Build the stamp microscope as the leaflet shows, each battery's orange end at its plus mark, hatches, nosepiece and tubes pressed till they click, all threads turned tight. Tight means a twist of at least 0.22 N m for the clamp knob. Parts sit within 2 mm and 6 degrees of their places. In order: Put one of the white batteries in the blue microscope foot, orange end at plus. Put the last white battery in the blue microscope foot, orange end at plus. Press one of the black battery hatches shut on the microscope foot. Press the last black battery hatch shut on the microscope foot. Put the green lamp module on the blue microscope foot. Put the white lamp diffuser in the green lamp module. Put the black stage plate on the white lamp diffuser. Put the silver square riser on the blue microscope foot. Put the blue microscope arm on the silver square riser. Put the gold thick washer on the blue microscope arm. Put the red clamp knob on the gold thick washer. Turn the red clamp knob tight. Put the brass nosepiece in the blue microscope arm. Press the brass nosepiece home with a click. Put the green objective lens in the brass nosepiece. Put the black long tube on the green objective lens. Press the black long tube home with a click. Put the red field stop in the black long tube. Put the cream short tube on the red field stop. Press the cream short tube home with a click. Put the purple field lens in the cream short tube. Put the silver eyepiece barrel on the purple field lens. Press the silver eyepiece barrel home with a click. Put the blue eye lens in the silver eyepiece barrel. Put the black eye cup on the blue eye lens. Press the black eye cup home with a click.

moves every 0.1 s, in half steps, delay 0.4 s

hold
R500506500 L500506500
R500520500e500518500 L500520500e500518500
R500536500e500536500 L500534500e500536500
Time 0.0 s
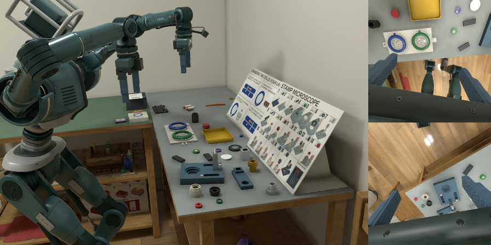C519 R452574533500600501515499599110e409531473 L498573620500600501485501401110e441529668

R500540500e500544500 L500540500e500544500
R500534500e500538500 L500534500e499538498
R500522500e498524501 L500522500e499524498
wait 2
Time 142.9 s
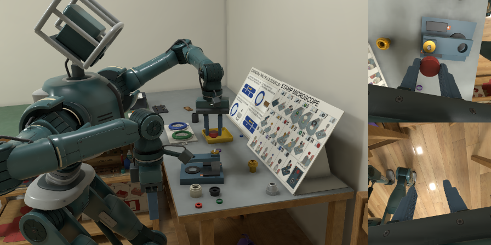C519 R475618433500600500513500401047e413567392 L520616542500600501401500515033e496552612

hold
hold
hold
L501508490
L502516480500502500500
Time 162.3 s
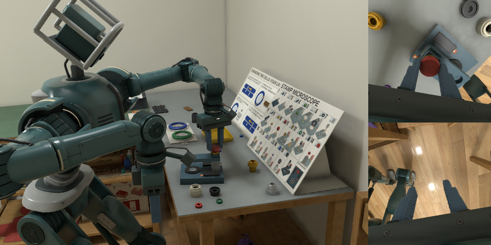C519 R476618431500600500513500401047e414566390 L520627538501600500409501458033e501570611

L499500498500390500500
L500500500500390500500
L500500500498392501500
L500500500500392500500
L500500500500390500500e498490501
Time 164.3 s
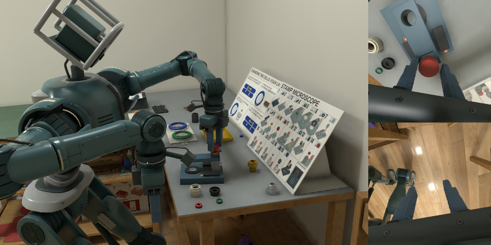C519 R476618431500600500513500401047e414567390 L520627538500600500554500584040e500563610

L500500500500392500500e498486497
L500500500500390500500
L500500500500398500500
L500500500500434500500
hold
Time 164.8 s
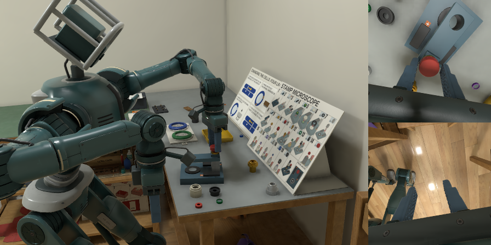C519 R476618431500600500513500401047e414567390 L520627538500600500457500590040e499561610

hold
hold
L500500500500500500484
hold
hold
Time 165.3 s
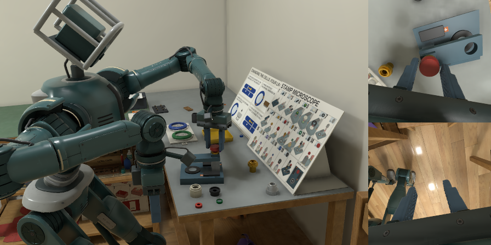C519 R476618431500600500513500401047e414566390 L520627538500600500414500550040e499559609

hold
L500500500500524500500
L500500500500568500500
L498500501500600500500e501508502
L498500501500610500500
L498500501500610500500
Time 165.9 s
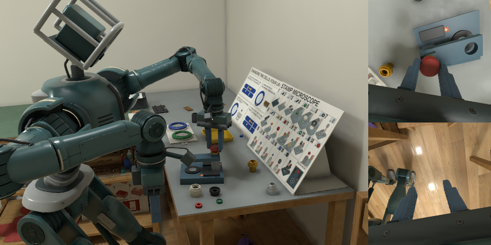C519 R476618431500600500513500401047e414566390 L520627538501600500413500550033e499559609

L498500501500610500500
L498500501500610500500e501508502
L499500503500610500500
L499500503502610499500
L499500503502610499500
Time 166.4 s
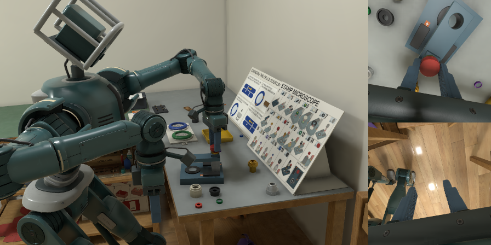C519 R476618431500600500513500401047e414567390 L520627538500600500479500598033e499562610

L499500503502610499500e502506499
L499498503502612499500
L499498503500610500500
L499498503500610500500e499504503
L499498503502610499500
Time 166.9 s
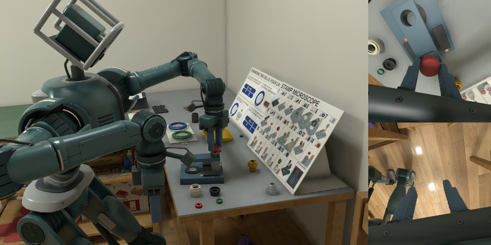C519 R476618431500600500513500401047e414567390 L520627538500600500572500569033e500565610

L500498504502610499500
L500498504499610498500
L500498504499610498500e499504503
L502498503499610498500
L502498503501610497500
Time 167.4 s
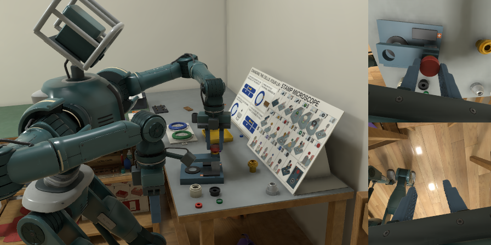C519 R476618431500600500513500401047e414567390 L520627538500600501597501474033e500566610

L502498503499610498500
L502498503499612498500e498500504
L501498502500610500500
L501498502500608500500
L501498502500610500500
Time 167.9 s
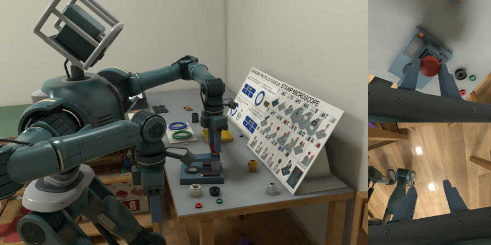C519 R476618431500600500513500401047e414567390 L520627538500600501529501404033e500568610

L501498502500610500500
L501498502500586500500e499500503
L501498502500542500500
hold
hold
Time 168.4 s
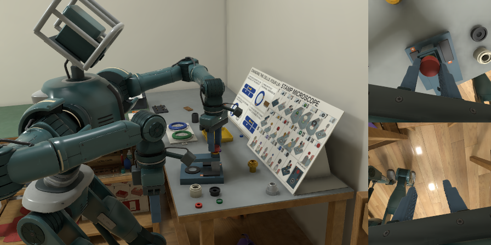C519 R476618431500600500513500401047e414567390 L520627538500600501433501426033e501570611

hold
L501498502500500500510
L501500502500492500507
L500500500500454500500
L500500500500414500500
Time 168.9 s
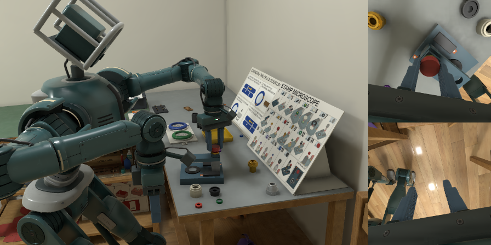C519 R476618431500600500513500401047e414567390 L520627538500600501409500457033e501570611

L500500500500396500500
L500500500500392500500e498490501
L500500500500392500500
L500500500500390500500
L499500498500392500500
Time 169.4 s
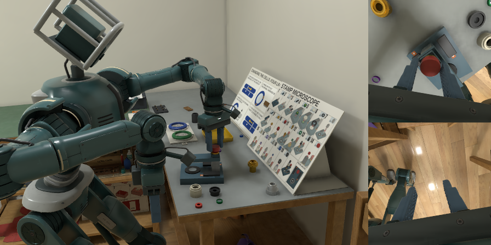C519 R476618431500600500513500401047e414567390 L520627538500600501428501431040e501570611

L499500498500392500500
L500500500499392498500e498490501
L500500500499392498500
L500500500500392500500
L500500500498392501500
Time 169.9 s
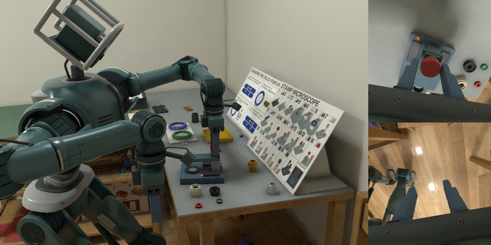C519 R476618431500600500513500401047e414567390 L520627538500600501520501402040e500569610

L500500500500390500500e497486499
L500500500500392500500
L500500500500392500500
L500500500500390500500
L500500500500390500500
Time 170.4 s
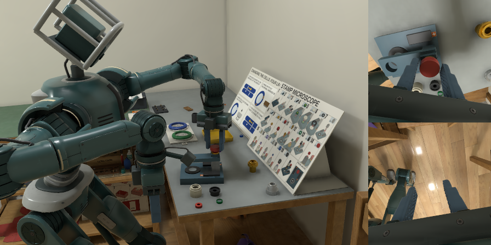C519 R476618431500600500513500401047e414566390 L520627538500600500594500465040e500567611

L500500500500392500500
L500500500500392500500e497486499
L500500500500392500500
L499500498500392500500
L500500500500390500500
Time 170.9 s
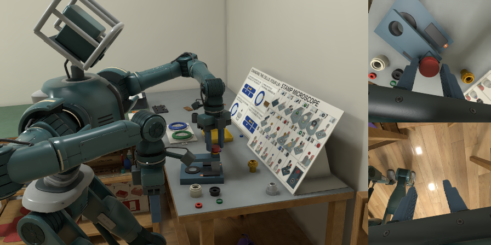C519 R476618431500600500513500401047e414567390 L520627538500600500580500560040e500565610

L500500500500392500500
L500500500500390500500e498486497
L500500500500392500500
L500500500500392500500
L500500500500392500500
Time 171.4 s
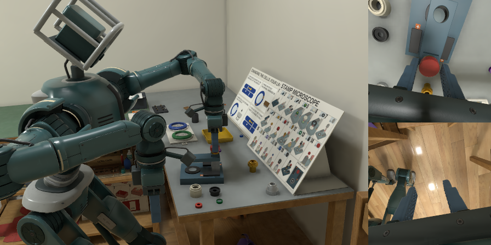C519 R476618431500600500513500401047e414567390 L520627538500600500492500600040e499562610

L500500500500400500500
L500500500500436500500
L500500500500476500500
hold
hold
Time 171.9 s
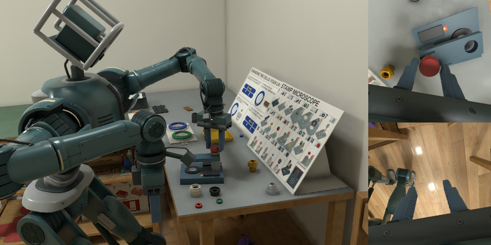C519 R476618431500600500513500401047e414567390 L520628538500600500411500546040e499559609

L500500500500500500484
hold
hold
hold
L500500500500508500500
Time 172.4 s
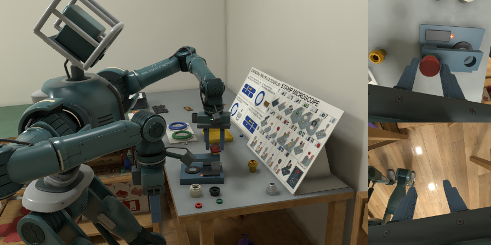C519 R476618431500600500513500401047e414567390 L520627538501600500402501519040e499559609

L500500500500546500500e500498500
L500500500500586500500
L500500500500602500500
L500500500500608500500
L498500501500608500500
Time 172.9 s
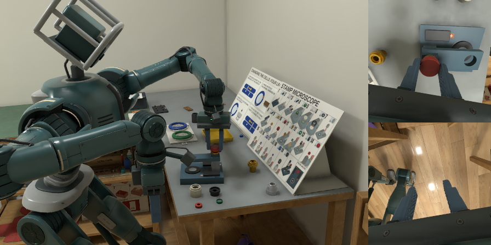C519 R476618431500600500513500401047e414567390 L520627538501600500403500525033e499559609

L498500501500608500500e501508502
L498500501500608500500
L498500501500608500500
L498500501500608500500
L499498503500610500500e500504500
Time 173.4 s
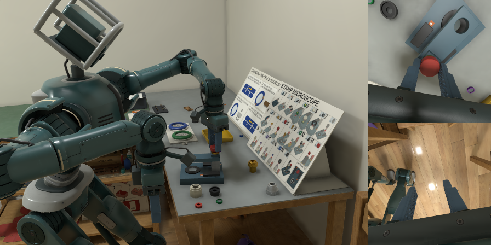C519 R476618431500600500513500401047e414566390 L520628538500600500465500594033e499562610

L499498503500608500500
L499498503500608500500
L499498503500608500500
L499498503500608500500e501506502
L499498503500608500500
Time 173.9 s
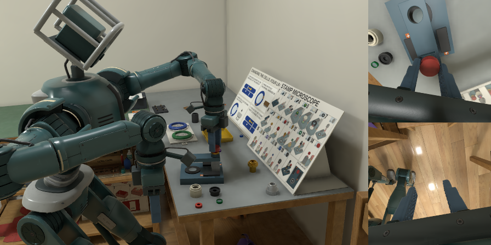C519 R476618431500600500513500401047e414567390 L520628538500600500560500580033e500564610

L499498503500610500500
L500498504500608500500e499504503
L500498504500610500500
L500498504500608500500
L502498503501608497500
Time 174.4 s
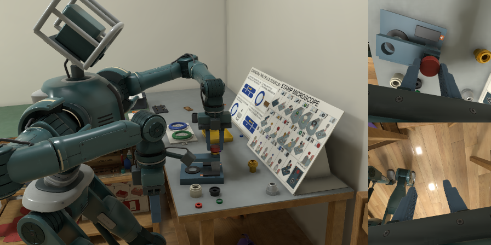C519 R476618431500600500513500401047e414566390 L520628538500600500600500493033e500566610

L502498503501608497500e499504503
L502498503499610498500
L502498503500610500500
L502498503500608500500e499502503
L502498503499610498500
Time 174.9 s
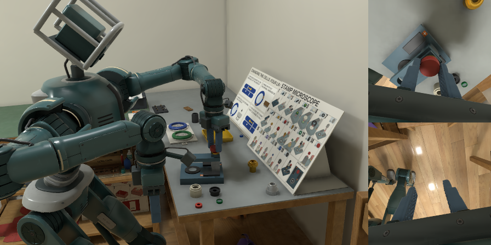C519 R476618431500600500513500401047e414566390 L520628538500600501547501412033e500568610

L501498502499604498500
L501498502500566500500
L501498502500526500500
hold
hold
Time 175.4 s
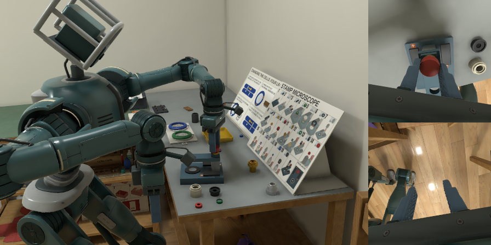C519 R476618431500600500513500401047e414566390 L520628538500600500452501412033e501570611

L501498502500502500510
L501498502500502500506
hold
hold
hold
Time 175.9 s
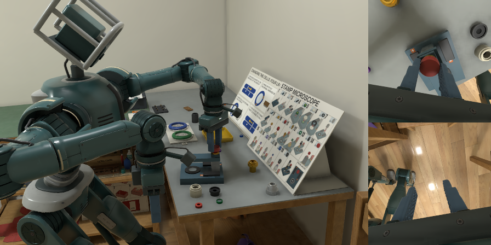C519 R476618431500600500513500401047e414566390 L520628538500600501436501423034e501570611

hold
L500482500500500500509
L505464501500498500500
L531464505500494500500
L562478510500490500500e503488489
L584498513500486500500e508496482
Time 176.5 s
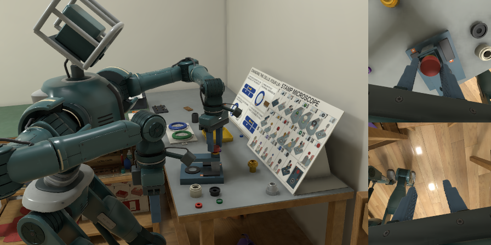C519 R476618431500600500513500401047e414566390 L520627538500600501435501424039e501570611

L594512514500484500500e510504478
L598524517500484500500
L595532516500484500500
L574550512499488498500
L549564508499492498500
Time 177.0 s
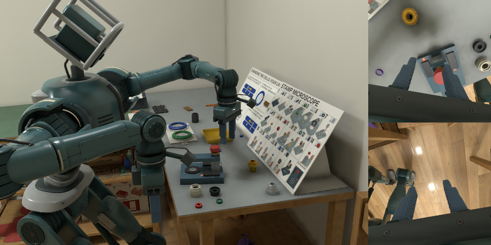C519 R476618431500600500513500401047e414567390 L534622540500600501442501418048e501568609

L525556504
L510538501
L502520499
L500512500
hold
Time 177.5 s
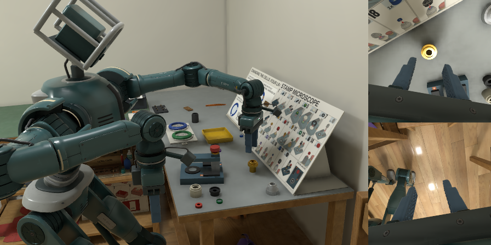C519 R476618431500600500513500401047e414567390 L553634544500600500451500413048e505573601

hold
hold
L500518500
L500536500
L500540500
L500532500
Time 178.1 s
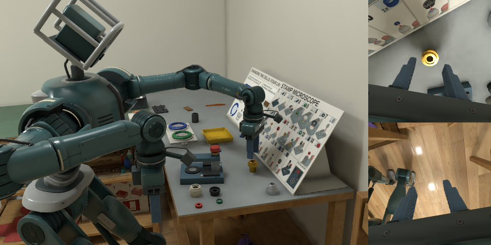C519 R476618431500600500513500401047e414567390 L554638543500600500451500413048e505576600

L500520500
L500512500
hold
hold
hold
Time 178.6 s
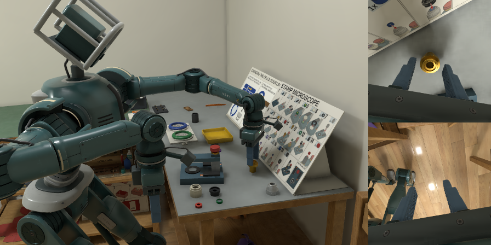C519 R476618431500600500513500401047e414567390 L554645543500600500451500413048e505580600

hold
L500500500500500500478
hold
hold
hold
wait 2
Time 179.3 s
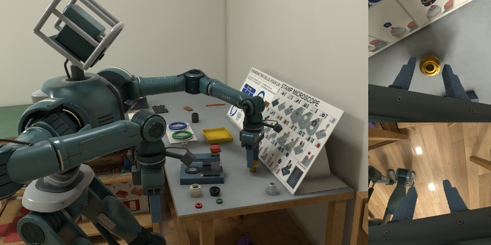C519 R476618431500600500513500401047e414567390 L554646543500600500451500413044e505580600

L500482500
L500458500
L499430498
L496412500
L484402500
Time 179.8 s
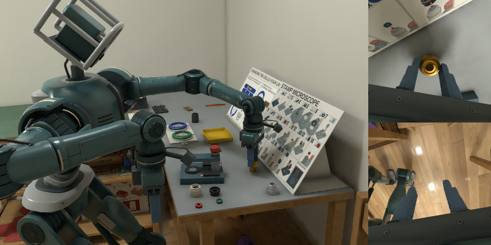C519 R476618431500600500513500401047e414567390 L554646543500600500451500413035e505580600

L470404497
L446418495
L424436494e482462532
L407462492
L399482490
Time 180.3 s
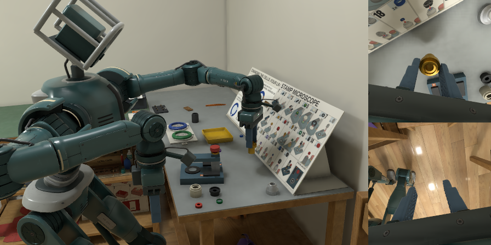C519 R476618431500600500513500401047e414567390 L552625543501600500451500413035e504572601

L396498489501500502500
L394502490
L393504489
L396508489501498502500e493492511
L409524491e496494505
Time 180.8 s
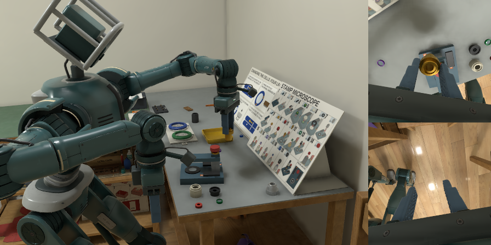C519 R476618431500600500513500401047e414567390 L529613541501600500451501413035e500564610

L428538492
L459540497
L485534497
L497522499
L499510498
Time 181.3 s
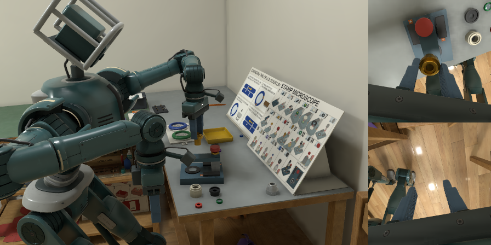C519 R476618431500600500513500401047e414567390 L503617539501600501452501412035e498563614

hold
L500502500
hold
hold
L500508500
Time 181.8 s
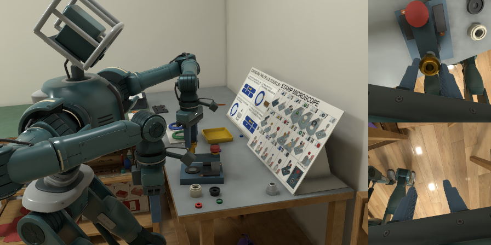C519 R476618431500600500513500401047e414567390 L499623539500600501452501412035e498566614

L498516501
L498518501
L500514500
L500508500
hold
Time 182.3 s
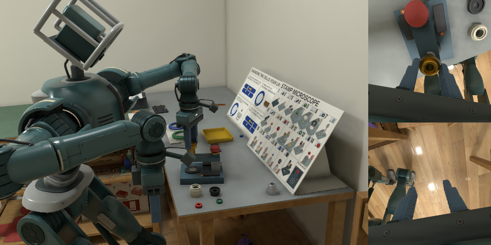C519 R476618431500600500513500401047e414567390 L499624539500600501452501412035e498566614

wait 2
L498502501
L499502498
hold
L501502497
hold
L502502499
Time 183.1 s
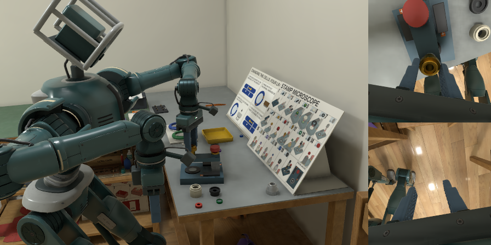C519 R476618431500600500513500401047e414567390 L499626539500600501452501412035e499568614

L501500502
hold
L499500503
hold
L498500501
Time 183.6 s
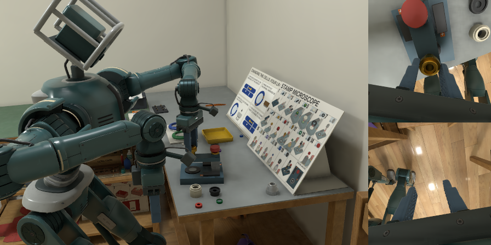C519 R476618431500600500513500401047e414567390 L499627539500600501452501412035e499568613

hold
L500502500
hold
L500500500
hold
hold
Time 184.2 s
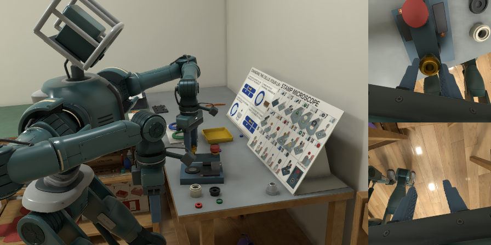C519 R476618431500600500513500401047e414567390 L499627539500600500452500412035e499568614

L500510500
L500518500
L500520500
L500516500
L500510500
L500506500
hold
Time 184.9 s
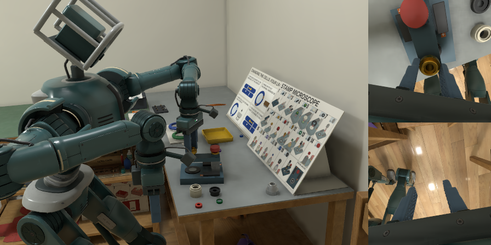C519 R476618431500600500513500401047e414567390 L499629539500600501452501412035e499569614

hold
hold
L500500500499500498510
L500500500499500498506
L500500500500500500500
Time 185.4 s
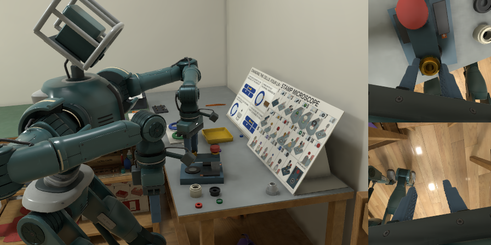C519 R476618431500600500513500401047e414567390 L499632539500600501452501412035e499571614

hold
hold
hold
L500492500
L500482500
